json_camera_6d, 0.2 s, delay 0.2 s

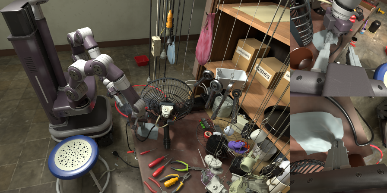R -26 172 1148, 4 55 83, -99 -10 11, 2. L -126 42 1122, 59 77 -23, -75 42 -51, 40. Camera 915, 0 -77 -64
{"right": {"position": [-0.026, 0.172, 1.148], "rotation": [-0.141, 0.828, -0.543, -0.989, -0.097, 0.108], "gripper": 0.002}, "left": {"position": [-0.126, 0.042, 1.122], "rotation": [0.303, -0.474, -0.827, -0.748, 0.419, -0.515], "gripper": 0.040}}

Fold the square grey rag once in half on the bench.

{"right": {"position": [-0.023, 0.178, 1.157], "rotation": [-0.141, 0.828, -0.543, -0.989, -0.098, 0.108], "gripper": 0.005}, "left": {"position": [-0.126, 0.042, 1.122], "rotation": [0.304, -0.475, -0.826, -0.748, 0.417, -0.515], "gripper": 0.040}}
